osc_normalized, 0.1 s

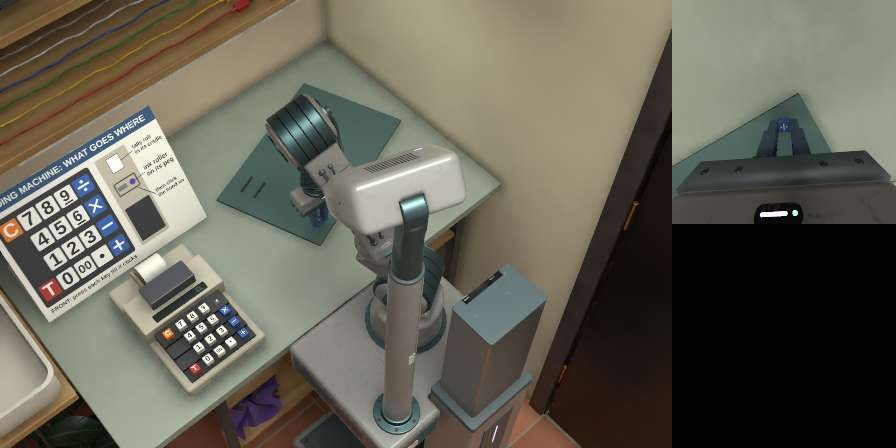R 392 -43 47, 0 0 -100, 8 100 0, 17. Base. Camera -530 623 1674, 45 -35 -82, -65 -76 -3

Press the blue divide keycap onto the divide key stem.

[-0.014, 0.139, 0.067, 0.000, -0.004, 0.177, 0.85, 0.000, 0.000, 0.000]
